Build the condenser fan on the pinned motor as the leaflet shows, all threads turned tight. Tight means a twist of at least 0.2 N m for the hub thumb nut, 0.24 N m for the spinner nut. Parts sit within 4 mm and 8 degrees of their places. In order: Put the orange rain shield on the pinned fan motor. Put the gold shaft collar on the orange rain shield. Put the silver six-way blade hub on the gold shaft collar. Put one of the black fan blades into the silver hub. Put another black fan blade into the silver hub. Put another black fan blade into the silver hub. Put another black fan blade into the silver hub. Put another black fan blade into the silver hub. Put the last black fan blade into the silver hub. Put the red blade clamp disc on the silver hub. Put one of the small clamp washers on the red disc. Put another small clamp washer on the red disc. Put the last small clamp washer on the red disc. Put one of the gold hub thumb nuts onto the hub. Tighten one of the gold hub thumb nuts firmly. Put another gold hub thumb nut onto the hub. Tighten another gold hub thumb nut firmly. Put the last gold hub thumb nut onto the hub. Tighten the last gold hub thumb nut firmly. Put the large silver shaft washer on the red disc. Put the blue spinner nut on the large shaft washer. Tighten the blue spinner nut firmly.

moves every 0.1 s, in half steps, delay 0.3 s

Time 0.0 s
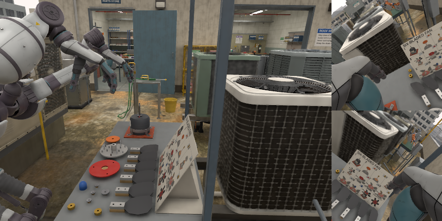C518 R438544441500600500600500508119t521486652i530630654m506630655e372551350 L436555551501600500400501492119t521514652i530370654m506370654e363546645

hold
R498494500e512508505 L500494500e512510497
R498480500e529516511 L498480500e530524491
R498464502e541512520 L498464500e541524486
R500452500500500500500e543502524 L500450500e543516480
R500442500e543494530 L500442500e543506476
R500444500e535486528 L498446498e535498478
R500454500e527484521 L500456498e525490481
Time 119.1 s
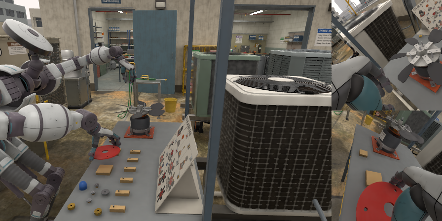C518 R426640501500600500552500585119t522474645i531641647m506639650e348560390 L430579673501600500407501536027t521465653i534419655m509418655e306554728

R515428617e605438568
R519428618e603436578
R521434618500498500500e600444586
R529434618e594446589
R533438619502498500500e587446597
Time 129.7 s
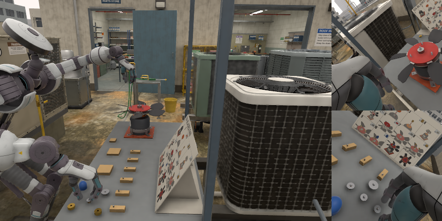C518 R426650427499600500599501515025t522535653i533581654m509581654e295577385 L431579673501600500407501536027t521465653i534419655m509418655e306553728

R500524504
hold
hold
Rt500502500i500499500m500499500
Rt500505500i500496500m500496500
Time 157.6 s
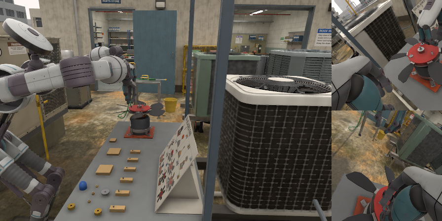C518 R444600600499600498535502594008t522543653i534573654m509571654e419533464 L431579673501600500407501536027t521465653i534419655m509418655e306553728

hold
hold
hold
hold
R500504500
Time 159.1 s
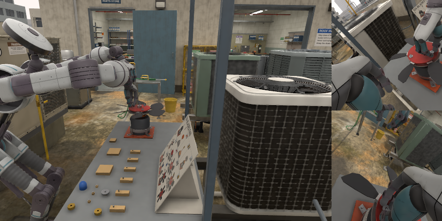C518 R445609607500600499536501593008t522543653i534573654m509571654e422537471 L431579673501600500407501536027t521465653i534419655m509418655e306553728

Rt500505499i500498500m500498499
Rt501500500i500500501m500499500
Rt500499500i500501500m500501500
hold
Rt500499499i500501499m500501499
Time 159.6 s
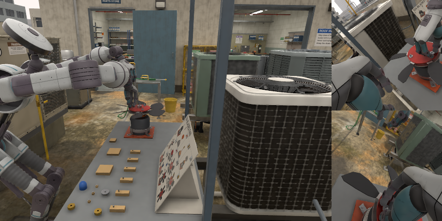C518 R445610607500600499536501593009t522543653i534573654m509571654e422538471 L431579673501600500407501536027t521465653i534419655m509418655e306553728

Rt500499500i500502500m500501500
Rt500495500i500505500m500505500
Ri500505500m500508500
Rt499497500m500505500
Ri499501501
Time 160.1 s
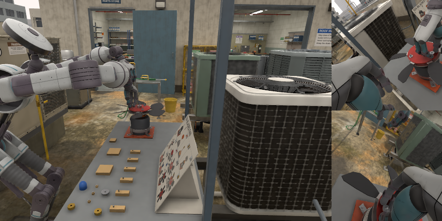C518 R445610607500600499536501593014t522540653i534575654m509574654e422538471 L431579673501600500407501536027t521465653i534419655m509418655e306553728

R500492500
R500476500
R499454490t500496500i500503500m500503500
R496432474t500495500i500505500m500505500e484468475
R490430443i500504500m500504500e472466444
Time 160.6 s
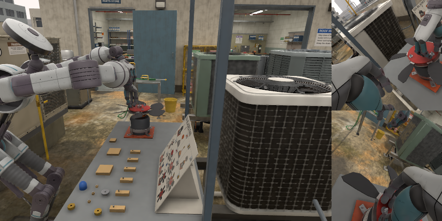C518 R445609607500600499536501593022t521537653i534580655m509580654e422538471 L431579673501600500407501536027t521465653i534419655m509418655e306553728

R483444405e459478409
R479472374e446496382
R478490362e439514373
R480504362e433526373
R478514362e427530380
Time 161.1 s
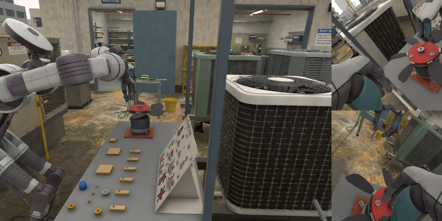C518 R442594593501600500536500593032t521532653i533584655m509584655e416531459 L430579673501600500407501536027t521465653i534419655m509418655e306553728

R478522364e418532382
R478524364e412538387
R478526362e405540395
R478532362e399544400
R478534364e393548406
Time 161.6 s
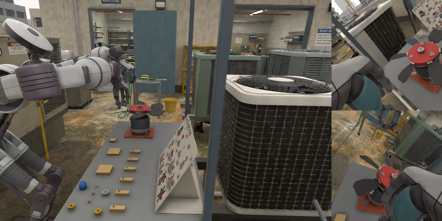C518 R437596558501600500536500593032t521532653i533584655m509584655e399537427 L431579673501600500407501536027t521465653i534419655m509418655e306553728

R478538364e388546416
R478538366e383542423
R480538366e383542433
R480540366e382544441
R478544366e381542451
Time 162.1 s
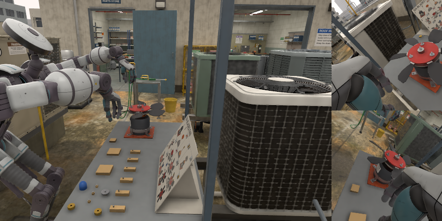C518 R432604524501600500536500593032t521532653i533584655m509584655e372548402 L431579673501600500407501536027t521465653i534419655m509418655e306553728

R478544366e385538461
R480544368
R480546368
R479548370
R480548368
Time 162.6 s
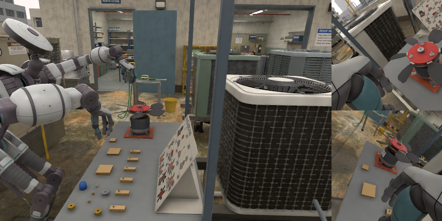C518 R426614490500600501536499593032t521532653i533584655m509584655e342559388 L431579673501600500407501536027t521465653i534419655m509418655e306553728

R479548370e414522496
R477552372
R479552374
R479556374
R481558374e456514503
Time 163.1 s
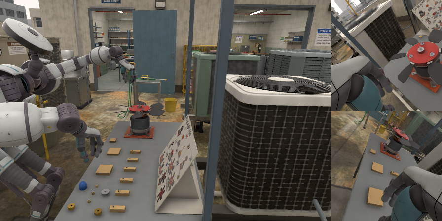C518 R421626457500600501536499593032t521532653i533584655m509584655e317566383 L431579673501600500407501536027t521465653i534419655m509418655e306553728

R480560384
R483560399
R487554427
R493546461
R499530490
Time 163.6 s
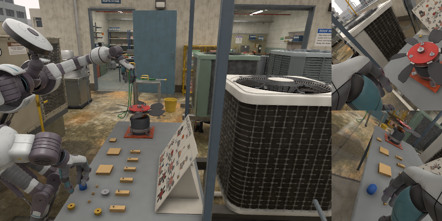C518 R416641427500600501536499593032t521532653i533584655m509584655e303569383 L431579673501600500407501536027t521465653i534419655m509418655e306553728

hold
hold
R500500500500502500500
hold
hold
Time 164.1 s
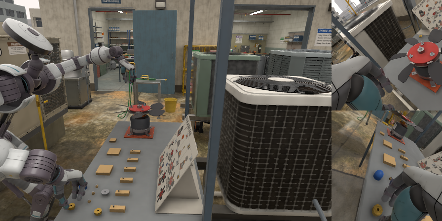C518 R415649419500600500536500593032t521532653i533584655m509584655e302569383 L431579673501600500407501536027t521465653i534419655m509418655e306553728

R491514507
R485528513
R485538511
R494536504
R498524502e504504500
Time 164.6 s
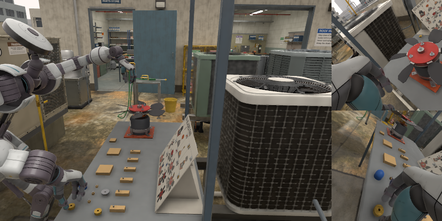C518 R414651420500600500536500593032t521532653i533584655m509584655e302569383 L431579673501600500407501536027t521465653i534419655m509418655e306553728

Re502506500
hold
Rt500503500i500498500m500498500
Rt500507500i500494500m500495500
Rm500495500
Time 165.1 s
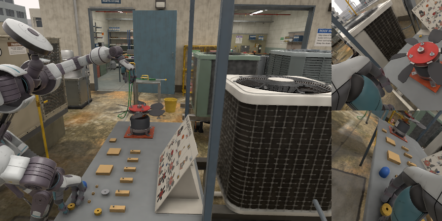C518 R413657421500600500536500593032t521531653i533584655m509584655e302569383 L431579673501600500407501536027t521465653i534419655m509418655e306553728

Rt500506500i500494500m500495500
Rt500505500i500494500m500495500
Rt500501500i500494500m500499500
Rt500503499i500498499m500499499
Rt501511497i499496498m500496498
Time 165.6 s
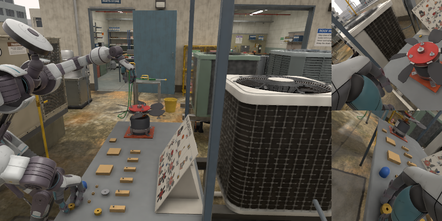C518 R413657421500600500536500593020t521537654i533577655m509579655e302569383 L430579673501600500407501536027t521465653i534419655m509418655e306554728

Rt502519494i499493497m499492496
Rt502520494i499492497m499491496
Rt502515496i499493498m499492498
Rm500493498
hold
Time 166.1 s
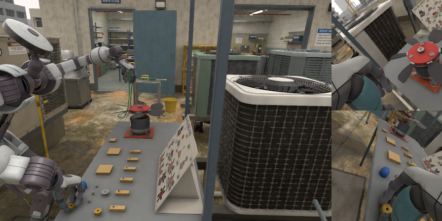C518 R413657421500600500536500593016t521539653i534575654m509577654e302569383 L431579673501600500407501536027t521465653i534419655m509418655e306554728

hold
R502484500
R503464508t502516496i498492498m500492497
R511440535500498500500t502516495i498492497
R521426568
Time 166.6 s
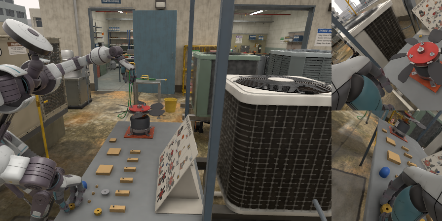C518 R413657421500600500536500593016t521539653i534575655m509577655e302569383 L431579673501600500407501536027t521465653i534419655m509418655e306554728

R533424597500494500500t502519494i498491497m499491496
R536432613502492500500t503521494i498490497m499490496e554496498 Le500500502
R539440621502490500500e570494499
R541444621502490500500e584488502
R539450625502488500500
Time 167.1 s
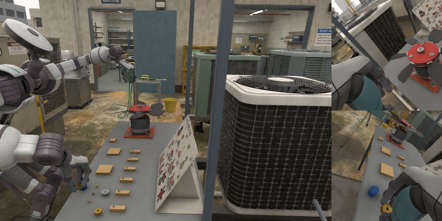C518 R417641436500600500534500594016t521540653i533575654m509577654e305568383 L430579673501600500407501536027t521465653i534419655m509418655e306554728

R539450625502486500500
R539452627502486500500
R541456627502486500500
R541458627502486498500
R541458627502486498500e616466537 Le500502500
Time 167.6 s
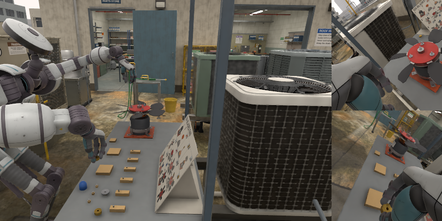C518 R427627467499600501524500597015t521540653i533575655m509577654e326564384 L431579673501600500407501536027t521465653i534419655m509418655e306554728

R541460629502488498500e619462547
R541460629502488500500e618462553
R541464629502486500500e618470561
R541464629502486498500e615466571
R541466629502486498500e611468576
